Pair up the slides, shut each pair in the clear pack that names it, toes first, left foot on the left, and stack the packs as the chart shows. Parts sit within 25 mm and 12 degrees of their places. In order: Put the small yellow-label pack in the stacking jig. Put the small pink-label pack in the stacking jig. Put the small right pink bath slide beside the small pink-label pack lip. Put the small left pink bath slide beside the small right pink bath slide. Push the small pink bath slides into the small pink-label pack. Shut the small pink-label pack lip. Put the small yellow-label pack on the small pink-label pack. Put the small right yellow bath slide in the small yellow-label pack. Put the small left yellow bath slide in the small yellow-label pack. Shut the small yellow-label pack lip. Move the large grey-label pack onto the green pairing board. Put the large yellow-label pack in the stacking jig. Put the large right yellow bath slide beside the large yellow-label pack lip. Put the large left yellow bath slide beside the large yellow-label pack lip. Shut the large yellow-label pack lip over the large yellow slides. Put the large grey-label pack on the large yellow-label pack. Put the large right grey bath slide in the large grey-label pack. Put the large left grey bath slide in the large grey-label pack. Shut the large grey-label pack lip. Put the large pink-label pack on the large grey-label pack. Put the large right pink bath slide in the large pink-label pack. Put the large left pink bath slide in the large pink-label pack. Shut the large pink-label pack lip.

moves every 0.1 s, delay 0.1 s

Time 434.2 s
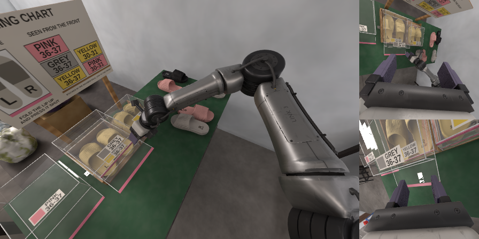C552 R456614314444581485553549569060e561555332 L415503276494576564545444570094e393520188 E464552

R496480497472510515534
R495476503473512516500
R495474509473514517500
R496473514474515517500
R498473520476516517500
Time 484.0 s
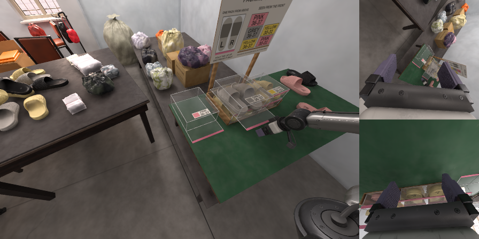C552 R619647345486594531408500461094e650551274 L415504276494576564544444570094e393520188 E464552

R496498508
R497495506
R499490504
R499486504
R498485505
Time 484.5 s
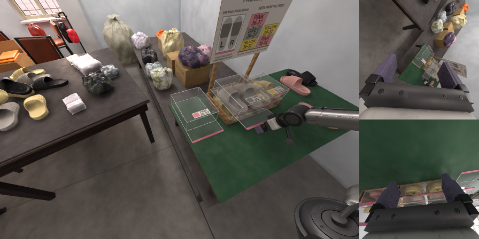C552 R618644348486594531408500461094e650551274 L415504276494576564545444570094e393520188 E464552

R497485507e502500495
R497483508
R496481511
R495480514
R493481517
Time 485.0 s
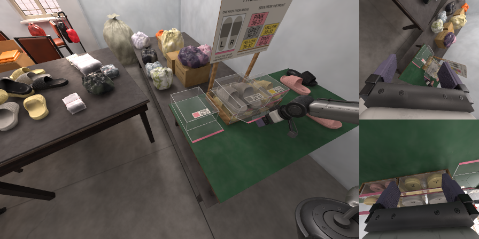C552 R616634353486594531408500461094e651550273 L415504276494576564544444570094e393520188 E464552

R491483518
R491486520
R491488521
R491491521
R492494519
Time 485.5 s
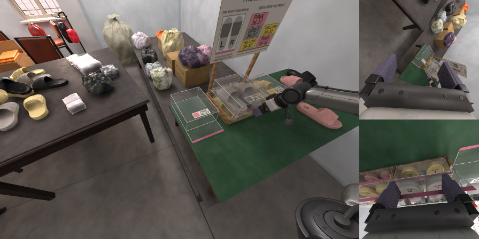C552 R611626364486594531408500461094e649555279 L415504276494576564544444570094e393520188 E464552

R493498517
R493499516
R494500516
R494500516
R496500510
